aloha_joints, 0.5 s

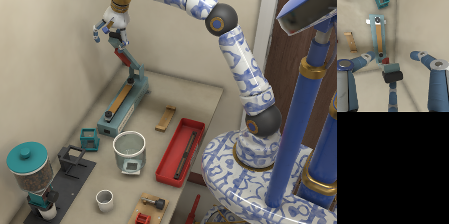R joints 19 31 31 60 -16 76 26, 648 -10 1158, 29 3 -96, 91 -33 27, 83, tips 0 -50 147, 43 25 147, -42 25 146. Torso joints 514. Base. Camera -165 931 2022, 37 -60 -71, -85 -52 -1
[0.339, 0.541, 0.546, 1.043, -0.280, 1.324, 0.456, 0.58, 0.000, -0.050, 0.147, 0.043, 0.025, 0.147, -0.042, 0.025, 0.146, 0.514, 0.000, 0.000, 0.000]

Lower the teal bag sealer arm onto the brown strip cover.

[0.146, 0.631, 0.515, 1.081, -0.320, 1.367, 0.636, 0.57, 0.000, -0.050, 0.147, 0.042, 0.025, 0.147, -0.041, 0.023, 0.146, 0.514, 0.000, 0.000, 0.000]
